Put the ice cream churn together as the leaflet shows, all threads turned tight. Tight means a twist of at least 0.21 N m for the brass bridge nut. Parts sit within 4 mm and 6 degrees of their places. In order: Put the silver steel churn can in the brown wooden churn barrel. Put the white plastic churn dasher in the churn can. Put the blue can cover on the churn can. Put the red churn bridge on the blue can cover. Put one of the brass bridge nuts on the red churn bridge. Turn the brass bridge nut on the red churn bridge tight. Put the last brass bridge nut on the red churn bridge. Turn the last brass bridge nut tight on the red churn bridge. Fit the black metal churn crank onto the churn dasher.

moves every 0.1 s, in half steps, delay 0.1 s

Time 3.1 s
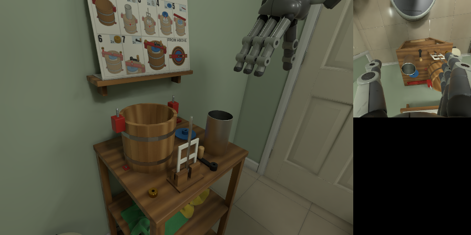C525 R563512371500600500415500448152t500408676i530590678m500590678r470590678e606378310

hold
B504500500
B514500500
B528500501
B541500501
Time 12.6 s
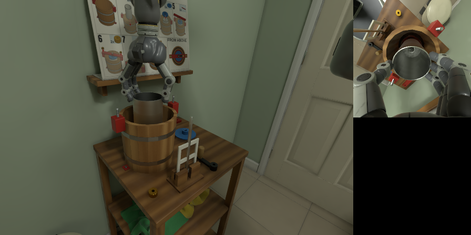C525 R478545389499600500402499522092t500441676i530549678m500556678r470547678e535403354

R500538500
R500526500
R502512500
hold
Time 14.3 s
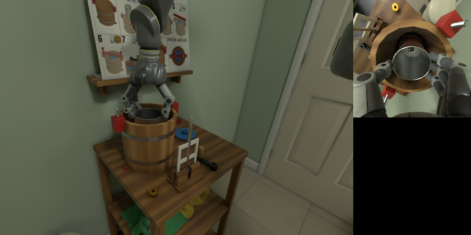C525 R478559390498600501402498522092t500441676i530549678m500556678r470547678e530412358

R500508500
R502508500
Rm500481498r500494500
R500498500
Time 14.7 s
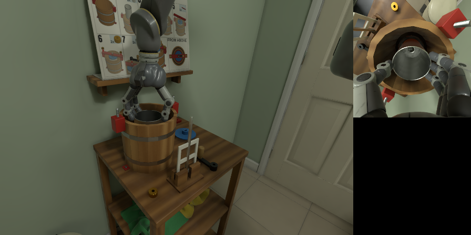C525 R478561390498600501402498522092t500441676i530549678m500556678r470547678e530413359

hold
hold
hold
hold
hold
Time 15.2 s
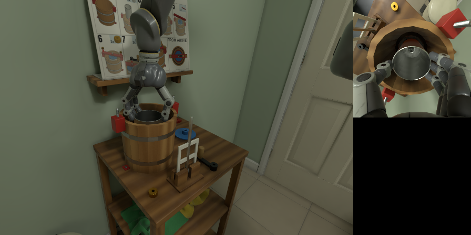C525 R478561390498600501402498522092t500441676i530549678m500556678r470547678e530413358

R502500500t500511500i500495500m500490500r500497500
Rt500499500i500499500m500499500r500499500
Rt500499500i500502500m500501500r500502500
Rt500498500i500503500m500503500r500503500
Rt500497500i500504500m500504500r500504500
R500500500t500494500i500511500m500506500r500511500
Rt500495500m500504500r500512500
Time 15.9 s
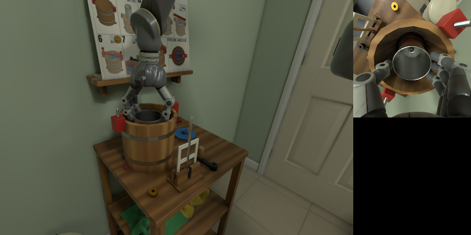C525 R478561390498600501402498522100t500437676i530553678m500560678r470551678e530413358

Rt500499500m500501500
hold
Rt500502500
R500494500t500498500i500504500m500503500r500504500
R500482500
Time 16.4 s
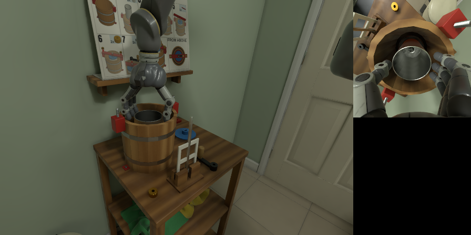C525 R478561390498600501402498522104t500435676i530562678m500563678r470562678e530413358

R500470500
R502462500
R502458500t500510500i500492500m500492500r500491500
R502456500500502500500t500514500i500489500m500489500r500488500
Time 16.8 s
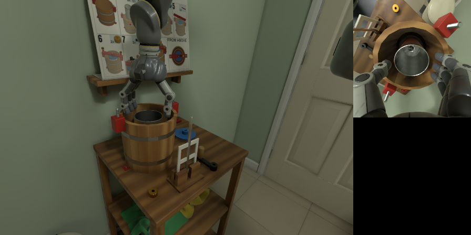C525 R478555390498600501402498522109t500433676i530565678m500565678r470565678e532409357

R505460493500508500500t500511500i500489500m500489500r500488500
R513466487500514500500i500489500m500489500r500488500
R520474478502524500500t500503500i500488500m500488500r500488500
R529480471504536500500t500504500i500488500m500488500r500488500
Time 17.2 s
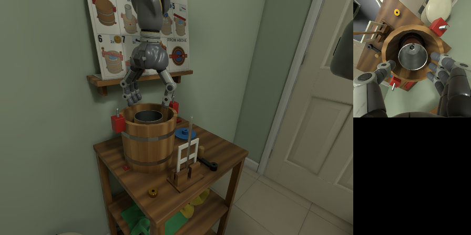C525 R480547388498600501404498527085t500445676i530553678m500553678r470551678e536402354

R535484466504546500500t500507500i500488500m500488500r500488500
R535484466502556500500t500511500i500488500m500488500r500488500
R533484469502562500500t500511500i500488500m500488500r500488500
R530482473502566498500t500512500i500487500m500487500r500488500
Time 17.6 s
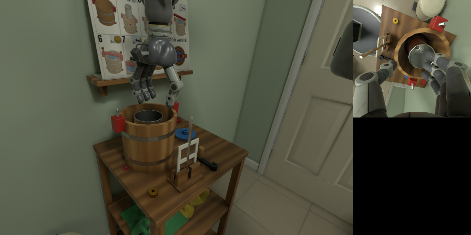C525 R487543381498600504419496559063t500451676i530538678m500538678r470536678e537395344

R530482473502568498500t500512500i500494500m500494500r500495500
R530484473502568498500t500513500i500494500m500494500r500495500
R530486473502568498500t500505500i500498500m500499500r500499500
R532486473504566500500t500505498i500495499m500495499r500495499
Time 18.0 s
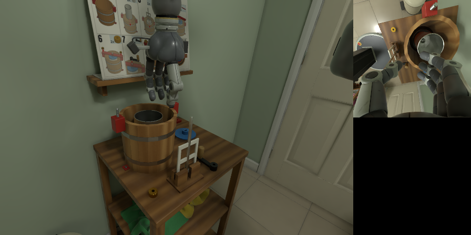C525 R494539375501600506459495591039t500465677i530527678m500527678r470527678e538391333

R532488473504566500500t500505500i500499500m500499500r500499500
R531490471504568500500t500506498i500497499m500497499r500498499
R532492473504568500500t500510498i500495499m500495499r500496499
R530492473506566499500t500501500i500499500m500499500r500500501
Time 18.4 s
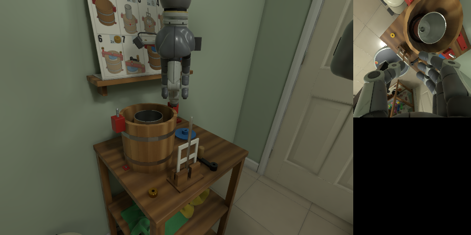C525 R500536369504600507510493599030t500471676i530524678m500524678r470524678e539388322

R528492475506560499500t500500501i500502501m500502501r500502501
R526494477506554499500
R522498482504548500500i500502500m500502500
R519502486504540500500
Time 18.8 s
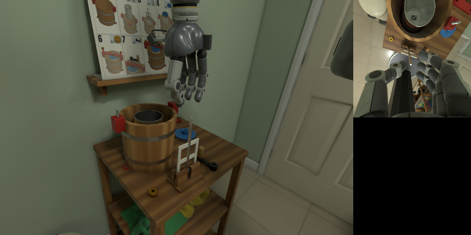C525 R507535364508599508554489583027t500474676i530523678m500524678r470524678e540387312

R515508489504532500500
R513516491502524500500
R510520495502516498500e483516488
R506522499e483516492
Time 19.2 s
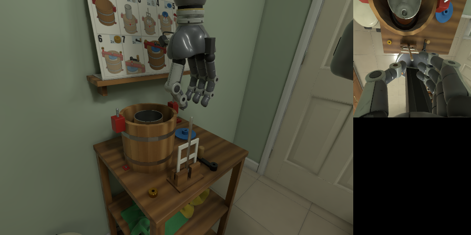C525 R510536361509599508574488566027t500474676i530524678m500524678r470524678e539389308

R504516500500502500500e488510499
R502508500
hold
hold
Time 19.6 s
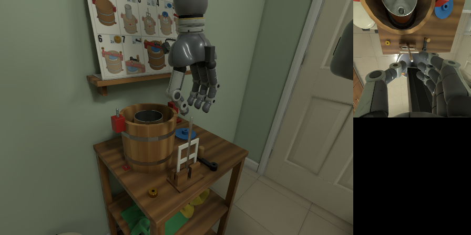C525 R511540361510599508576487563027t500474676i530524678m500524678r470524678e536391307

hold
R502512500
R502528502
R502536502
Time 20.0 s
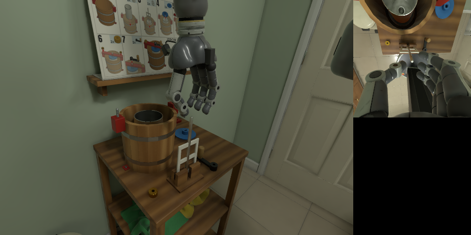C525 R512542361510599508576487563027t500474676i530524678m500524678r470524678e535392307

R502536502
R504530502
R502522502
R502512500
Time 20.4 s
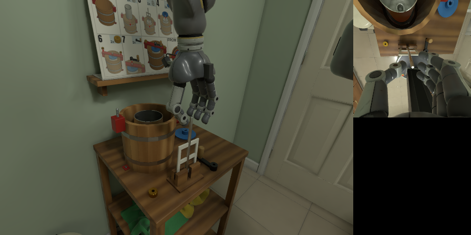C525 R512549361511599508576487563027t500474676i530524678m500524678r470524678e531396310

R500504500
hold
Rt500504500i500496500m500496500r500495500
Rt500505500i500495500m500495500r500494500
Rt500505500i500495500r500494500
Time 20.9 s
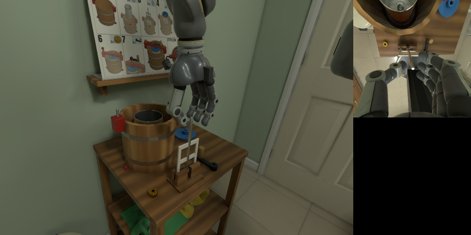C525 R512550361510599508576487563026t500474676i530524678m500524678r470524678e530397311

Rt500505500i500495500m500495500r500494500
Rt500505500i500495500m500495500r500494500
Rt500505500i500495500m500495500r500494500
Rt500505500i500495500m500495500r500494499
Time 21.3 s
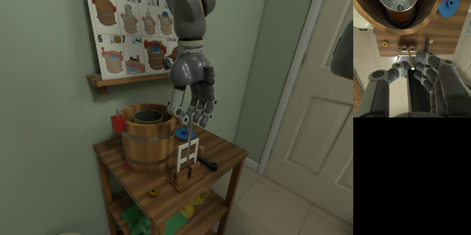C525 R512550361510599508576487563014t500480676i530517678m500517678r470516679e530397311

Rt500505500i500495500m500495500r500494499
Rt500505500i500495500m500495500r500494500
Rt500499500i500495500m500500499
Rt500501499i500499500m500498499r500501500
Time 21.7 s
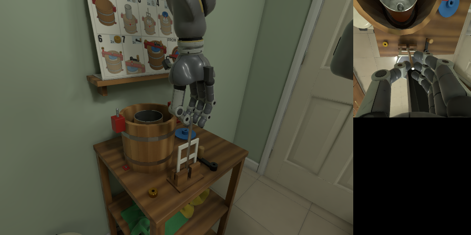C525 R512550361510599508576487563006t500485676i530510678m500514679r470508678e530397311

Rt500504498i500500499m500496498r500500499
Rt500507498i500499499m500495499r500499499
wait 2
Rm500494498
Ri500499500m500493498
R500498500
R500484500
